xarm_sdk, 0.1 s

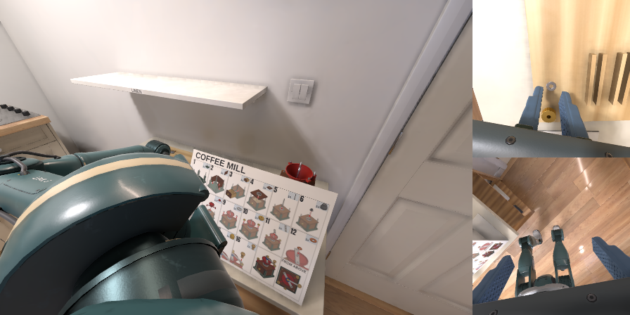R 391 -143 418, 0 0 -100, 0 -100 0, 110. L 120 610 50, 1 -1 -100, 96 29 0, 24. Base. Head 57 34. Camera 77 74 556, 45 69 -56, 84 -54 0
right.set_servo_cartesian([391.3, -142.8, 418.2, -180.0, 0.0, 0.0])
right.set_gripper_position(850)
left.set_servo_cartesian([120.4, 610.1, 49.7, 179.9, 0.6, 107.1])
left.set_gripper_position(186)
base.move(0.0, 0.0, 0.0)
head.move(57.2, 34.3)

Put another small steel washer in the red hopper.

right.set_servo_cartesian([391.3, -142.8, 418.1, -180.0, 0.0, 0.0])
left.set_servo_cartesian([120.4, 610.1, 47.7, 179.9, 0.6, 107.1])
base.move(-0.1, 0.2, 0.0)
